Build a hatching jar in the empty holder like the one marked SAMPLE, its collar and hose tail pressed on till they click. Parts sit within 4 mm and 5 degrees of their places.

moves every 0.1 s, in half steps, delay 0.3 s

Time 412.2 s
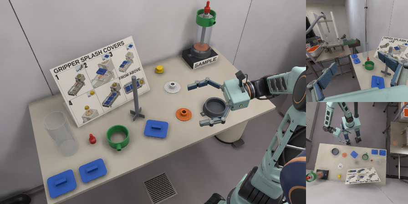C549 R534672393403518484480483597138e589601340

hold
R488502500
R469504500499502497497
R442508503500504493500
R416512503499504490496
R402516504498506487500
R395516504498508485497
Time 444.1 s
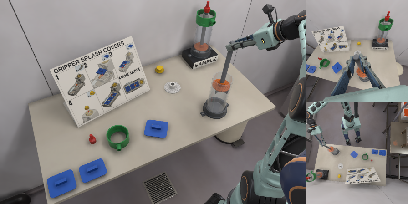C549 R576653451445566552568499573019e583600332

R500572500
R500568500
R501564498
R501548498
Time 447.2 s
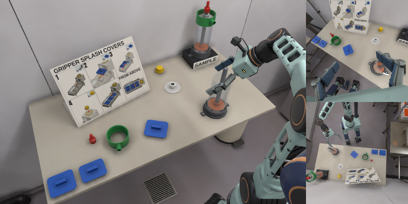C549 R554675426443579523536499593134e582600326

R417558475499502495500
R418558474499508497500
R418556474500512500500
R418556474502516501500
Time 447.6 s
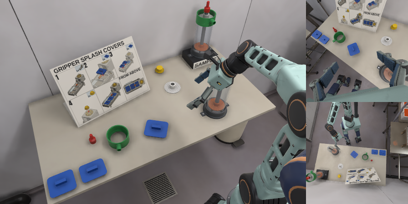C549 R536688419447583517531500595134e580600325

R418556474501520503500
R418554474501524505500
R416552473503526507500
R417550471506526509500
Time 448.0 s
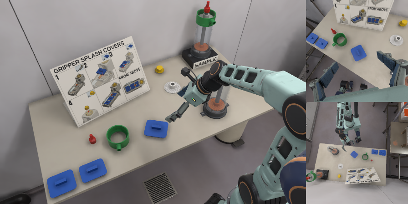C549 R517700414450583522540500592134e579600325

R419548472506528509500
R438536479505522508500
R454522484505516508500
R463514487506512506500
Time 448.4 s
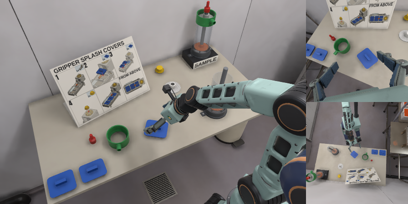C549 R499712407451580534557500582134e575600330

R463514487504512505500
R458520484504514505500e465508519
R439530477509518508500e444514531
R424536471512522512500
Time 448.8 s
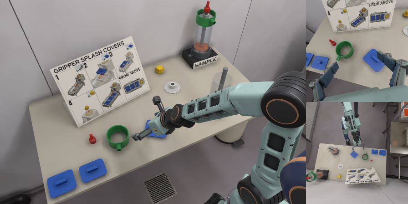C549 R489718404452577543567500574134e570601335

R426536472512520512500
R439528477511516509500
R458520484509510505500
R475512492505504503500
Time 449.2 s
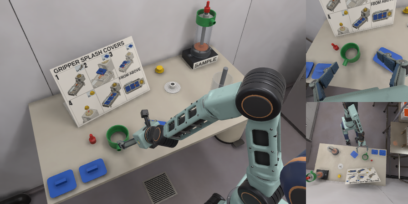C549 R475725398455571555577500564134e558604342

R489506498501502503500
hold
hold
R499500502
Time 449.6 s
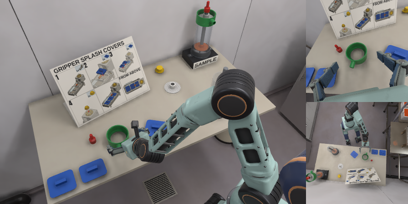C549 R466729395457566561582500558134e546610348

R495508509
R487520518
R478532529
R474540536
R476540537
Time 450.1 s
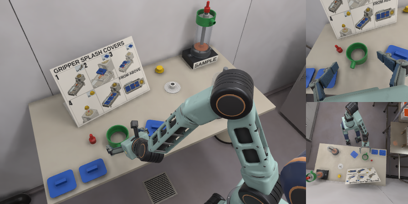C549 R466730396456566561582500558134e545611349

R478534533
R482526526
R487520518500500500480
R491512511
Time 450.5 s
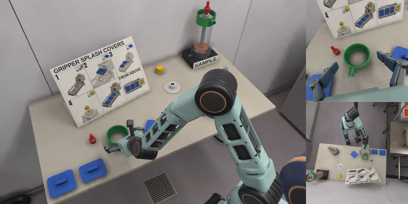C549 R461738404457566561582500558134e537617356

R493508508
R495504504
hold
hold
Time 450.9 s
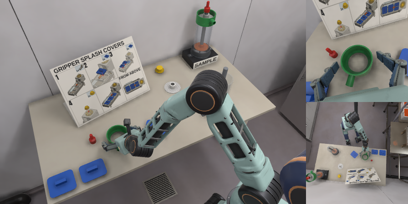C549 R458743408457566561582500558128e534622361

R501500498500500500470
hold
R500500500
hold
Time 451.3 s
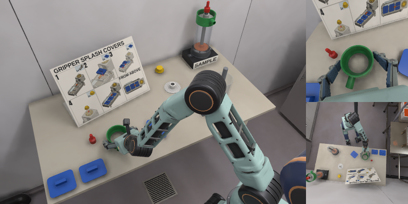C549 R457743409457566561582500558114e533622361

hold
hold
hold
hold
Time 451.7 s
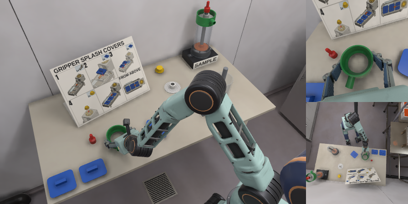C549 R457743409457566561582500558098e533622361

R500482500499498502500
R502460501
R517436506497492498500
R533424511496484495500
R547430515494484494500
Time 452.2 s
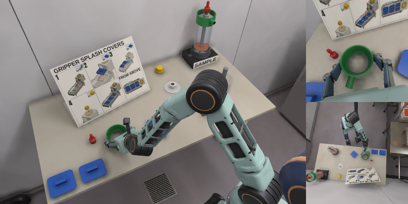C549 R457741409456566561581501558098e534621361

R549446516496488495500
R538464514497492498500
R527478509497494498500
R513490506
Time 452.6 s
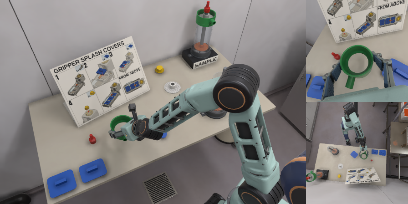C549 R465726411452569554575500566098e548610353

hold
hold
hold
R516490505500498500500
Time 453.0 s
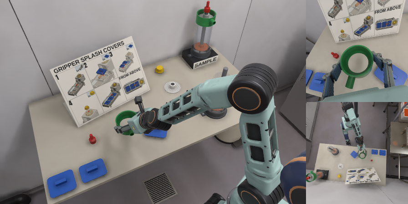C549 R470721413451571551572501569098e556607349

R533480511499496497500
R556468520496494495500
R572460525494490494500
R581452528494488494500
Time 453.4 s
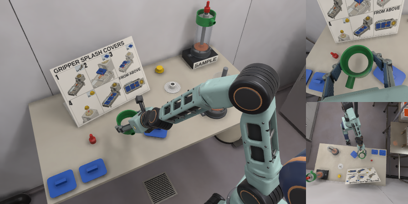C549 R472720413451571550572500570098e557606349

R586446531496488495500
R582440531498488496500
R577434530498488496500
R571430529498488499500
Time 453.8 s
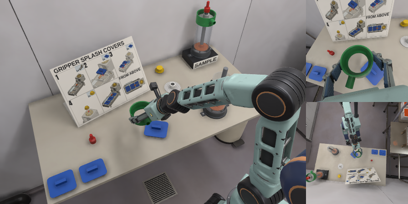C549 R488710419450575544566500575098e567602340

R567426529500490500500
R567422529500490500500
R567424529502492501500
R570430531502494504500
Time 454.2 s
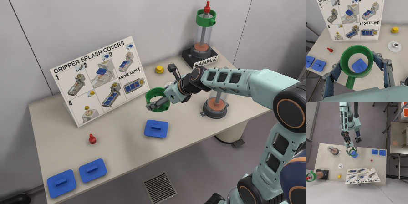C549 R505695425447576538558500581098e576600331

R574434533502494504500
R580440534504496505500
R586450536504500505500
R590462536503502507500
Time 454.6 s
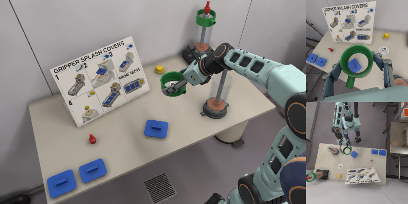C549 R520679431444574536553500585098e580599325

R594472538503502507500
R596482539504506505500
R599490537504508505500
R598498536504510505500
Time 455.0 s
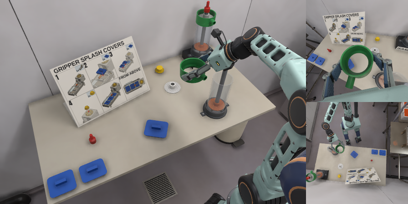C549 R540669439440571537553500585098e581600326

R598506538502512504500
R591522534503512502500
R577538528503510502500
R545558515502508501500
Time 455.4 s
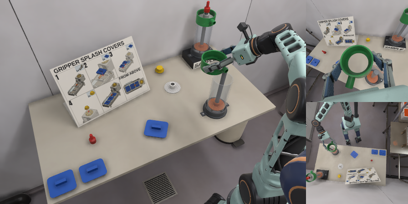C549 R562667447440568543558500581098e582600333

R514572504
R498562499e507504516
R498542499
R503524499
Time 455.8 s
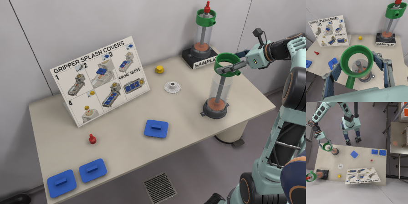C549 R576677452442566548563499578098e583601342

R498516499
hold
hold
hold
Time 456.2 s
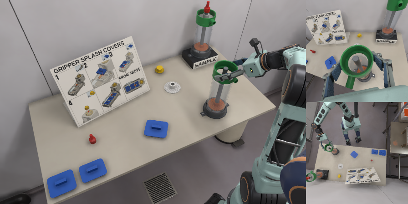C549 R575686452442566548563499577098e584602345

R500506500
R500512500
R500514500
R500512500
R500514500
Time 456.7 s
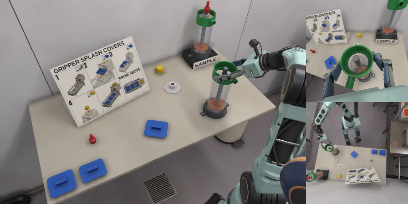C549 R575687452442566548563499577098e584602346

R500514500
R500514500
R500512500
R500510500
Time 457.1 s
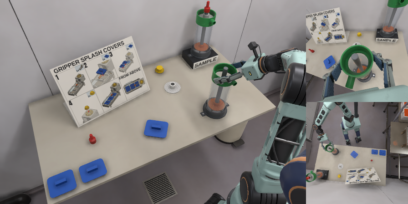C549 R575690452442566548563499578098e584603347

R501510498
R500510500
R500510500
R500504500
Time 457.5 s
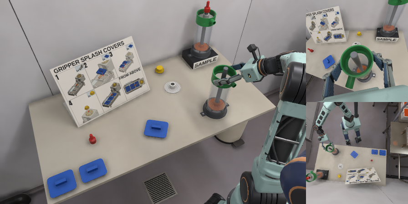C549 R575692452442566548563499577098e584603348

R500498500
R500492500
R500490500
R500490500
hold
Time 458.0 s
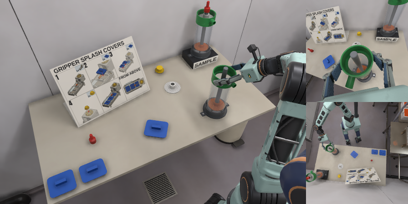C549 R575692452442566548563499577098e584603348

hold
hold
R500500500
R500504500
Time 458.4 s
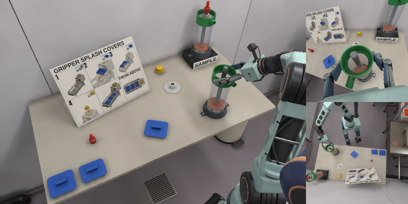C549 R575691452442566548563499577098e584603348

R501506498
R501502498500500500524
hold
hold
hold
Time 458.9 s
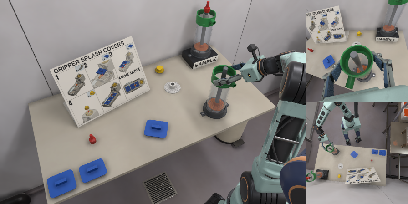C549 R575692452442566548563499577099e584603348

hold
hold
R511488490
R518474483500500500493
R505452489499502497500
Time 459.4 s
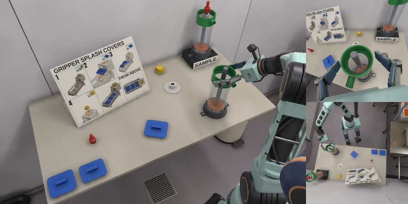C549 R575692452442566548563499577122e584603348

R478440501494504494475
R444446520491504492500
R422460537492506490474
R410488548490508489500
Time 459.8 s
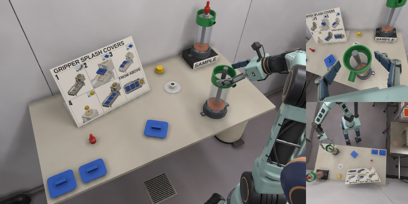C549 R577686450443567548564499577117e584602344

R410514553490508489470
R417538555490508489500
R426554553490508489500
R435566549490508489500
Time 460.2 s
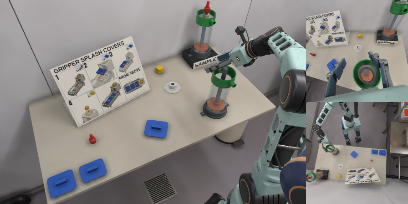C549 R562678456450574545567500574080e580601342

R440576548490508489500
R449582546492508490500
R455588543492510490500
R463592541491510492500
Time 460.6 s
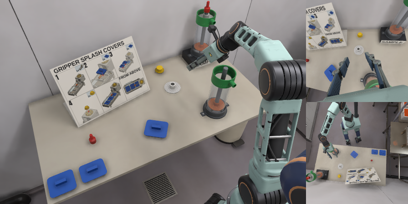C549 R545689468460582541571500570062e573606356

R467594539491508492500
R475586534492506493500
R480572525494504494500
R488552516
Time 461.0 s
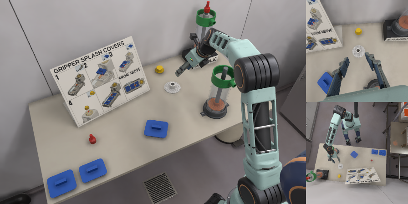C549 R534707478468587537576500565062e564615371

R494532510499502497500
R499514506
hold
hold
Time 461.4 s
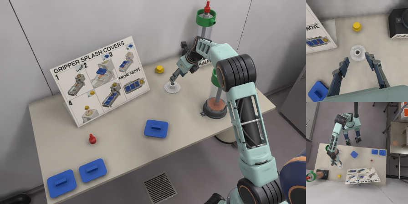C549 R529723484473591533578500563062e557624381

hold
hold
R495516504
R491532511
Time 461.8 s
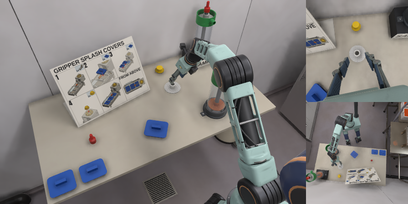C549 R529725485474591533578500563062e556626382

R487548518
R486554519
R488548516
R490534513502500501484
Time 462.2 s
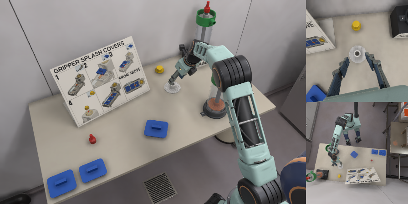C549 R528729486474591533578500563062e555628384

R492524509
R494516506
R498508503
hold
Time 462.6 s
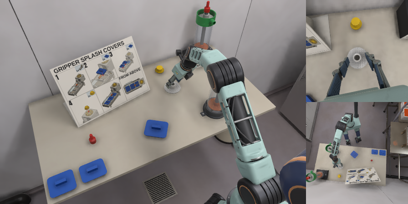C549 R525739490474591533578500563060e553634389

hold
R500500500500500500470
hold
hold
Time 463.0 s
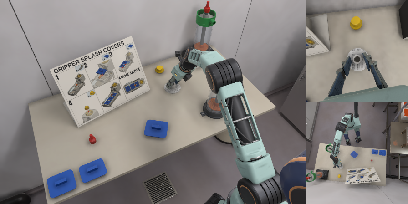C549 R524741491474591533578500563046e553636391

hold
hold
hold
hold
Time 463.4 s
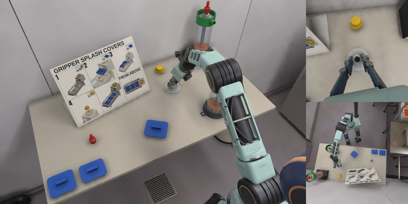C549 R524741491474591533578500563030e553636391

hold
R501480498
R501458498e509482489
R505432496500498500500
R511416493499494502500
R518416485497492501500
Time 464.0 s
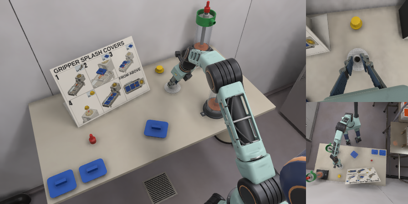C549 R524740491474591533578500563030e553635390

R525428482498494499500
R519450484500496500500
R513470489
R508488495
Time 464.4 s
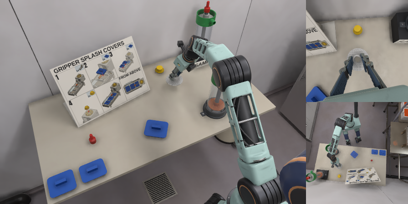C549 R527723489472591532576500565030e556628385

hold
hold
R508484495500498500500
R518468485500496500500
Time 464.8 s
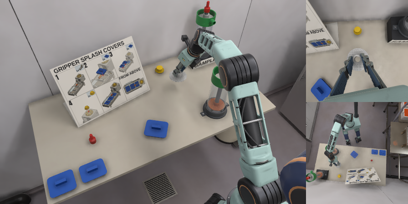C549 R530715486472591532574500567030e559624381

R534446474500494500500
R541432467500494500500
R540416468498492499500
R537408473498490499500
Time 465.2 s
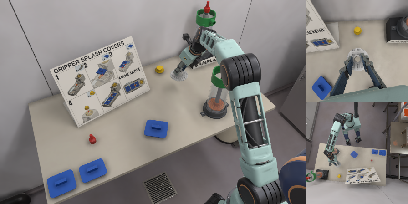C549 R532712485471591531574500568030e560622379

R535404477498490499500
R533402476500490500500
R535406472500490500500
R544412466500488500500
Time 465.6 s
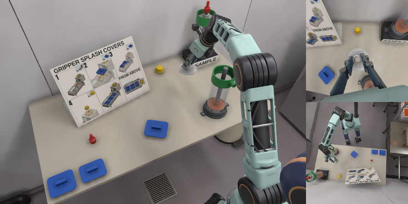C549 R540694478470591530569499572030e566614371

R555426459497488501500
R567438452497490501500
R575458445500490500500
R578480440500490500500
